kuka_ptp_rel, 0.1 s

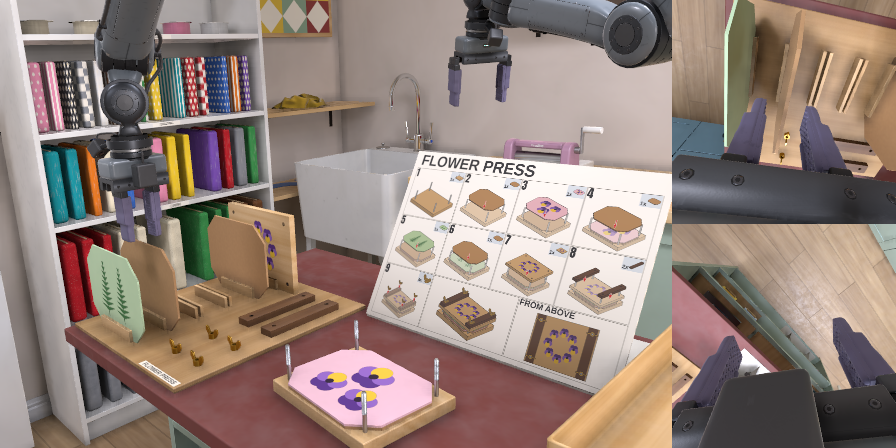R joints 43 -6 -12 68 0 -102 14, 662 -125 1200, 16 -3 -99, -2 -100 3, 94. L joints 68 50 -98 43 -63 7 -64, 511 558 1030, 0 0 -100, 49 -87 0, 36. Torso joints 772. Base. Camera -509 491 1286, 94 -24 -26, -26 -96 -4

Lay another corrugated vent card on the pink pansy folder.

L: PTP_REL {A1 -0.87, A2 -1.32, A3 -0.35, A4 -2.32, A5 0.84, A6 0.91, A7 -0.56}
